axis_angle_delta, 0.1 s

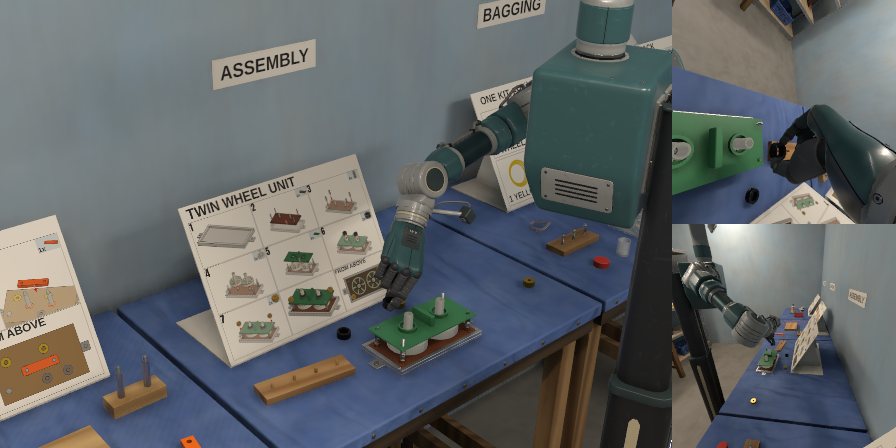R 358 12 118, 32 18 -93, -52 85 -1, 12, tips 15 28 125, 15 65 125, 7 45 65, -10 42 58, -22 41 53. Base. Camera -258 1300 980, 44 -78 -45, -87 -50 1

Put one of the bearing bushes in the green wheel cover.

position: -2.3 -2.0 -1.0; rotation: 0.03 0.10 0.99 7.0; gripper: 0.0; thumb: 0.0 0.8 -0.1; index: 0.1 -0.8 -0.2; middle: 0.0 0.0 0.0; ring: 0.0 0.0 0.0; little: 0.0 0.0 0.0
base: 0.0 0.0 0.0
